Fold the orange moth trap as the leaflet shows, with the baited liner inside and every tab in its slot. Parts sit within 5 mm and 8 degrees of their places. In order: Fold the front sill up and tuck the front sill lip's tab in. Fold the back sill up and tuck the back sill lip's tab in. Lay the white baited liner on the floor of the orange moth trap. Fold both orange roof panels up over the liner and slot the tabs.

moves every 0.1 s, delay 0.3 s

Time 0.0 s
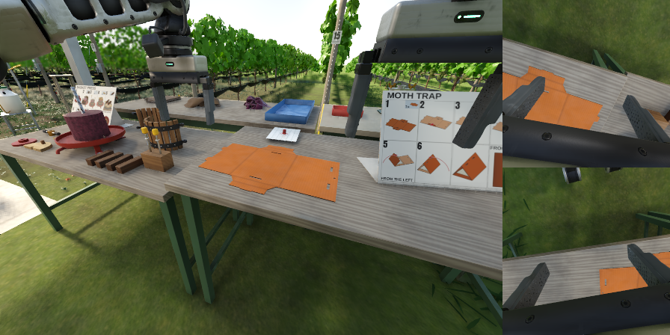C530 R547522303500600500404500530110e588480245 L463530356500600500405500530110e421496301 E517529

hold
R500497500 L500498500
R500491500e500491500 L500491500e500491500
R500483500e500482500 L500483500e500482500
R500477500e500478500 L500477500e500478500
R500474500e499478500 L500474500e502478500
R500476500e499479500 L500476500e502478500
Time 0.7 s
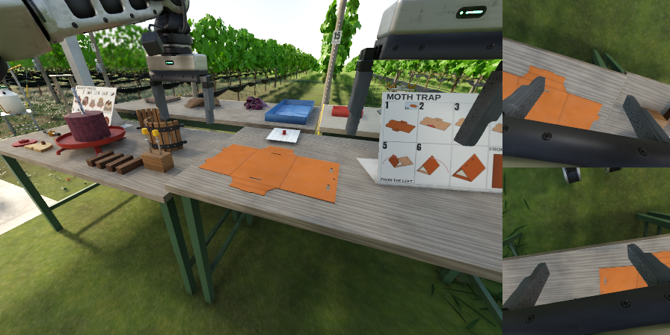C530 R547521303500600500404500530110e588480245 L463530356500600500405500530110e421496301 E517529

R500480500e500480500 L500480500e500480500
R500481500e500480500 L500481500e499480500
R500483500e501480500 L500482500e499480500
R500488500e502482500 L500488500e497483500
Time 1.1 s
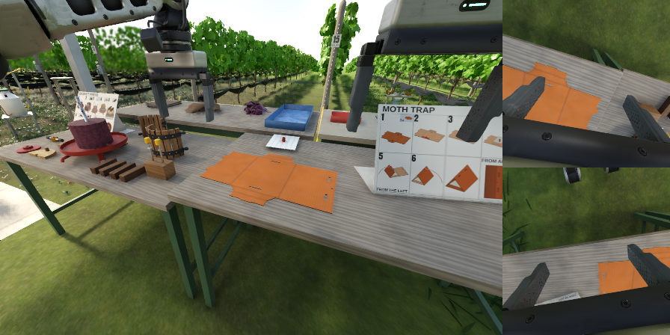C530 R547520303500600500404500530110e587481245 L463529356500600500405500530110e422496301 E517529

L500496500
hold
L500500500
hold
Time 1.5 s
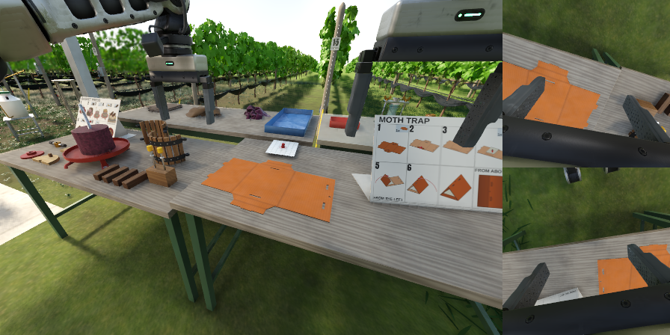C530 R547522303500600500404500530110e588481245 L463530356500600501405500530110e421496301 E517529

hold
B501500502
B507500511
B516500525
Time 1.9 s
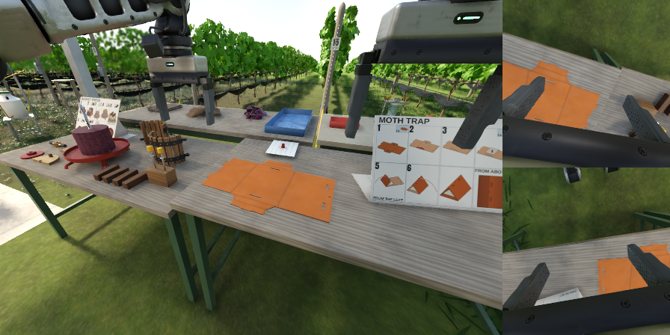C530 R547522303500600500404500530110e588480245 L463530356500600500405500530110e421496301 E517529

L499501502 B526501540
R499500502 B534502553
L498501501 B540502562
B543502568
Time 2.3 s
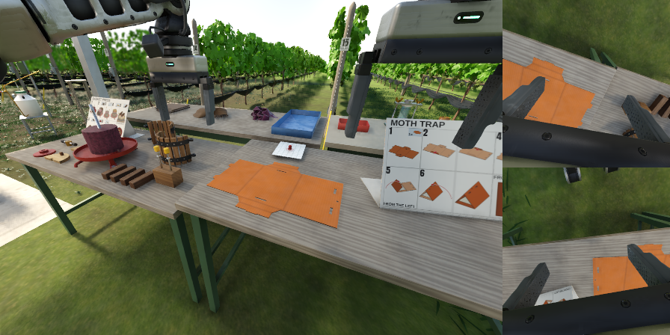C530 R547522303500600500404500530110e588480245 L463530356500600501405500530110e421496301 E517529

B544503569
B542503566
R499500500 B538502560
L500499499 B532502550
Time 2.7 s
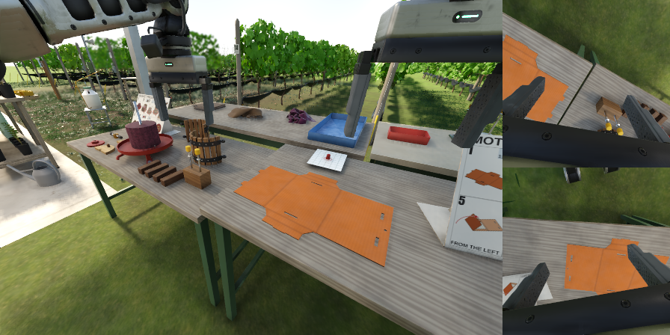C530 R547522303500600500404500530110e587480245 L462530356500600500405500530110e421496300 E517529

B524501537
B514501523
R501500498 L501499499 B506500509
R501499498 L502499499 B510500501
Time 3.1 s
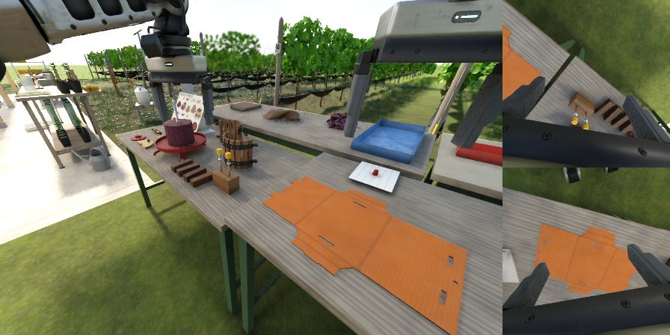C530 R547522303500600500404500530110e587480245 L462531356500600500405500530110e421496300 E517529

B524500500
B539500502
B550500503
B556500503
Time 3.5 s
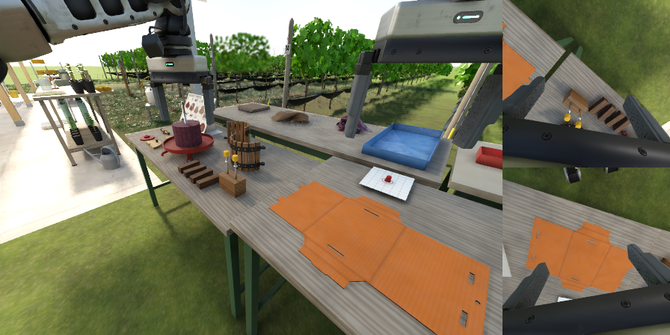C529 R547521303500600500404500530110e588480246 L463530356500600501405500530110e421496302 E517529

L500500500 B556500503
B550500503
R500500499 B540500503
B526500502
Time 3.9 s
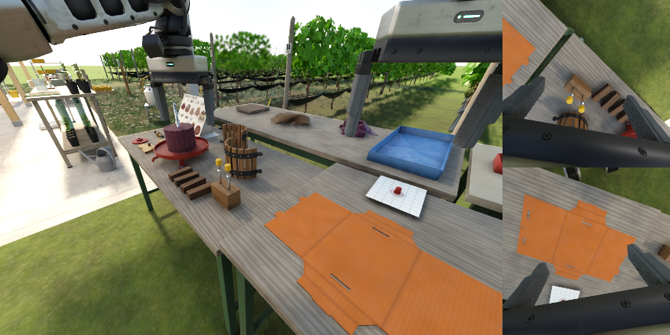C530 R547522303500600500404500530110e588480245 L463530356500600500405500530110e421496300 E517529

B511500501
hold
hold
hold
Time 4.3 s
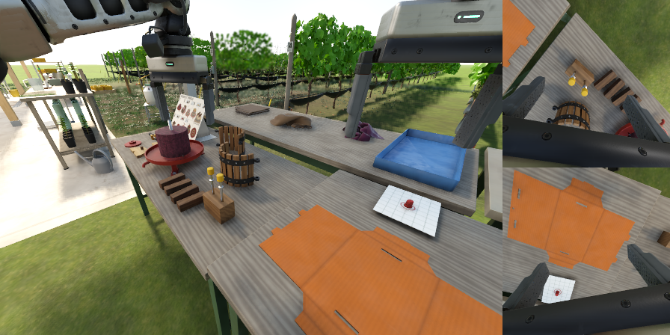C530 R547522303500600500404500530110e587480244 L463531356500600500405500530110e421496300 E517529

hold
hold
hold
E494502
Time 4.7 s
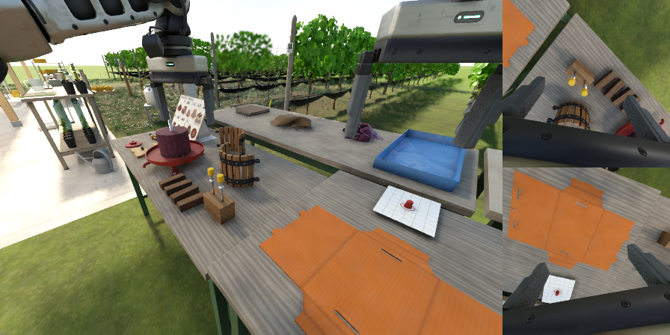C530 R547522303500600500404500530110e588480245 L463530356500600500405500530110e421496301 E517529

E472508
E440517
E407527
E382534
E371538
E376536
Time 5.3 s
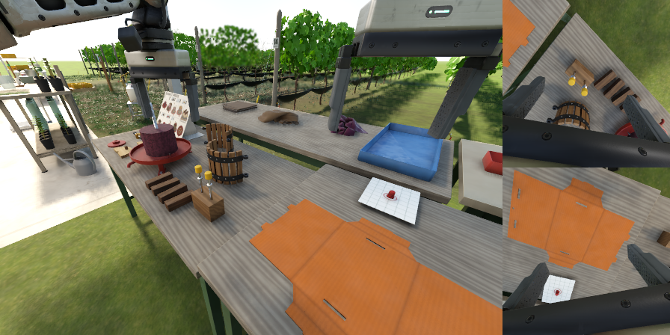C531 R539521308500600500402500520110e585480254 L450530352500600500402500520110e414495292 E511531

E397530
E430520
hold
hold
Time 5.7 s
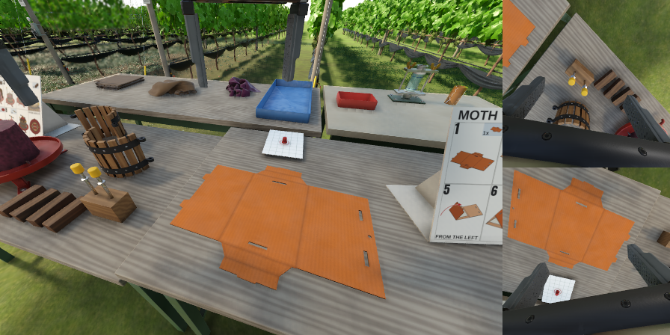C541 R487517317500600500408500462110e555475298 L388526304500600500407500462110e391491235 E477541

hold
hold
hold
hold
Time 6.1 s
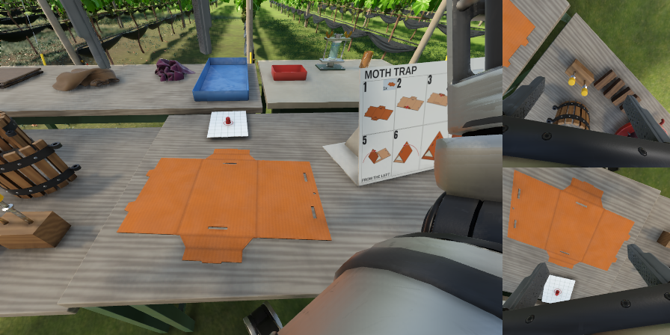C544 R471516314500600500416500446110e541474308 L376524284500600500416500446110e392490216 E467544

R500501500500501500497 L501501500
R501507503500505500500 L508505500500498500500
R502514506500510500495 L516510501500496500495
R504520509500514500500 L523513501500495500500
R504524510500517500495 L527515501500494500496
R504525511500518500500 L529517502501493500500
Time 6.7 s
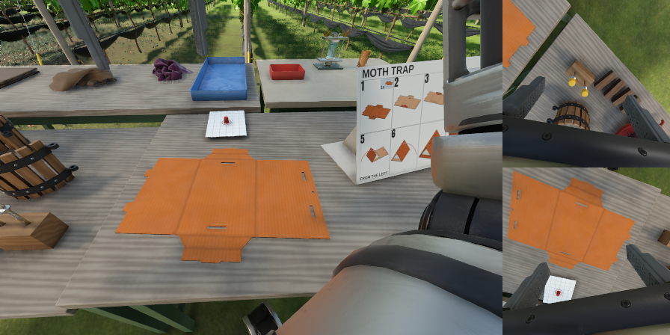C544 R471518315500600500413500450102e542475308 L378526283500600500417500444107e391490214 E467544

R503524511500518500496e504502502 L530518502501493499496
R504524511500518500500e503502502 L531519501500493499500
R504524510500518500496e503503503 L532519501500493499497
R504525511500518500500 L532519501500492500500
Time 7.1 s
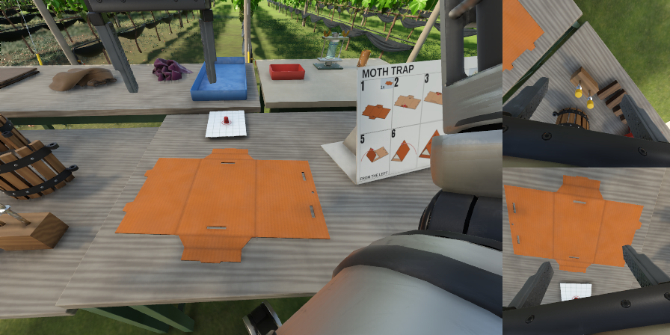C544 R472527318500600500404500471098e544477310 L388532284499600501422500438101e391490212 E467544

R503525511500518500495e502508508 L531518501500492500496e504495503
R504525511500518500500e503512512 L531518502501493499500e505495505
R504525511500518500496e504514513 L531519502501493499496
R503524511500518500500e502511510 L532519501500493500500
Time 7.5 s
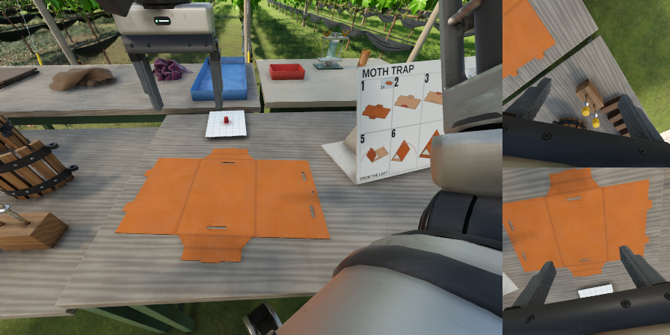C544 R474539324500600500400500502084e545479313 L404541284500600501431501428090e391489213 E467544

R503524511500518500495e502511510 L531519501500493500497
R504525511501518500500e503514511 L531519501500493499500
R504525510501518500496e503517512 L531519502500492499496
R504524510500518500500e503518512 L531518502501492499500
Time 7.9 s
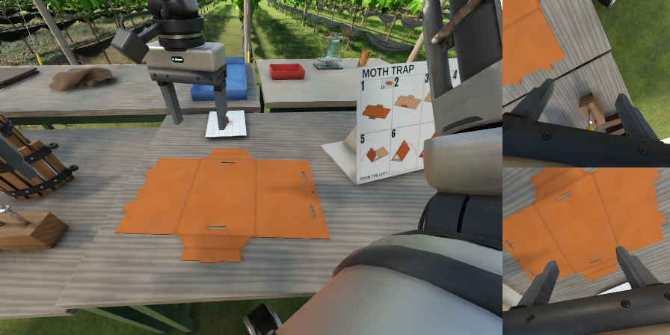C544 R476550329500600499404500529075e546484318 L418550285500600502439501421083e394487217 E467544

R504524511500518500495e503517511 L531518502501493500496
R503525511500518500500e501514509 L531519501500493500500
R503525511500518500496e501514508 L532519501500493499497
R504524511500518500500e502517509 L531518501501493499500
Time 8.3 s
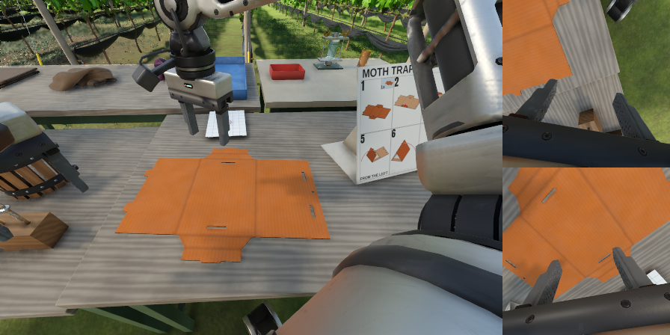C544 R477560333500600500414500552072e547490322 L430557286501600502447502415079e397486222 E467544

R504524511500517500495e503518509 L531518502501493500496
R504525511501517500500e502516508 L531519502500493500500
R503525510501518500496e501515507 L531519502500492499497
R503524510500518501500 L531519501501492499500
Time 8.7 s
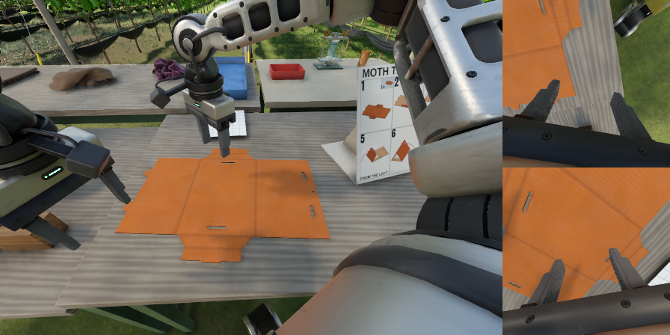C544 R479571338501600500432501573063e547497326 L444565286501600503457503410072e403484231 E467544

R503523509500518500495e500514505 L531519501501493500496
R503522508500518500500e499513505 L531518502501493500500
R502521506500518500496e500512504 L531518502501493499496
R501519503500518500500e499512504 L530520501500492499500
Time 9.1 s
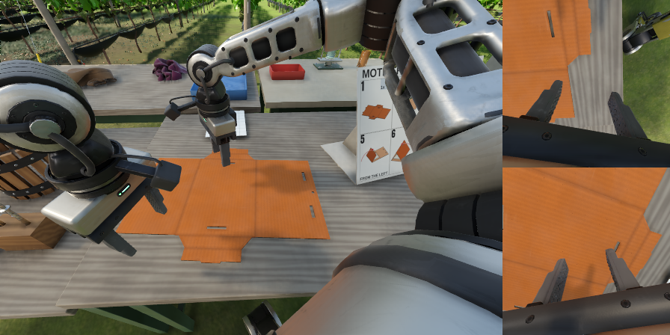C544 R481583343500600500457500590048e547506330 L460575287500600503469503405061e415484244 E467544

R501517501500518500495e498513504 L528521501500492500496
R500516501501518500500e499508502 L522521502501492500500
R500515500501517500500e497507502 L514520501501492499497
R499513499500510500500e496507502 L507517500501493499500
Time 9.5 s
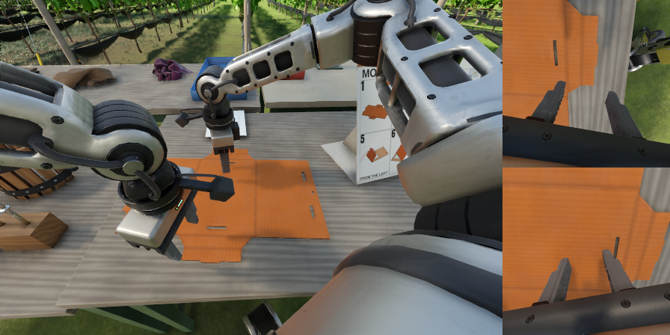C544 R481591345500600500481501598045e547510331 L472583287501600504479504402057e425485251 E467544

R500512500e498505501 L504514500500494500500
R500509500 L502512500500495500500
R500507500 L500509500500496500500e500506505
L500505500
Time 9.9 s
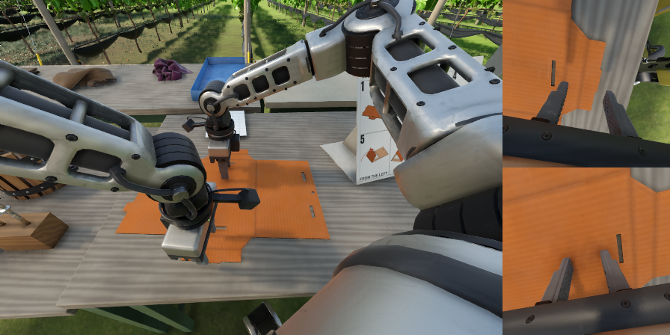C544 R481598345500600500503500600040e546514332 L479591288500600505491505401050e434487257 E467544

L500502501500499500497
L499501501500500500497
L499500501
hold
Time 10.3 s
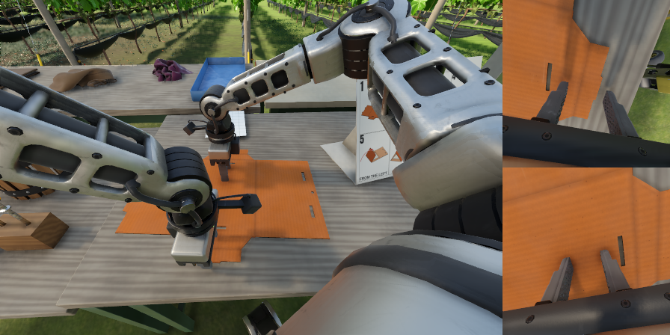C544 R481599345500600500504500600040e545514333 L479595288500600504496504400050e435490259 E467544

hold
R500511500 L501505501e499504502
R500515500e500512502 L501509501e498509505
R500516500 L500510502e497510506
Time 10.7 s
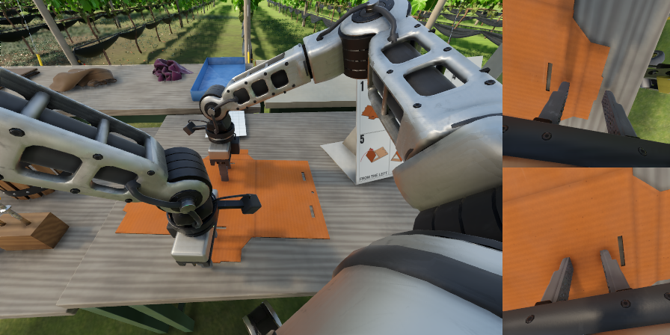C544 R481599345500600500504500600040e545514333 L479596288500600505496505400047e435490259 E467544

L500509503e496509505
L500507503e495509504
L500504504e494509503
L500502505e494507502
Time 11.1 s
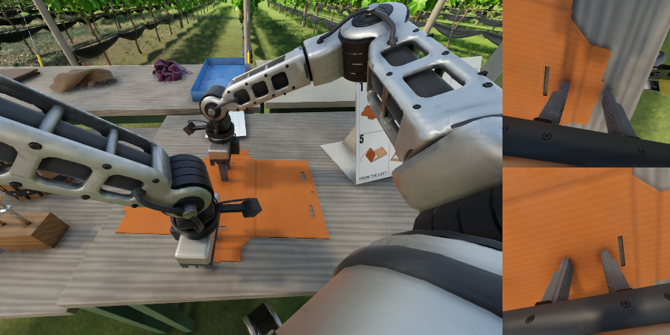C544 R481600346500600500504500600040e546516333 L480599288500600505496505400047e434494262 E467544

L500502507500500499503e494507502
L499502506e496506502
L499502506500500500500
hold
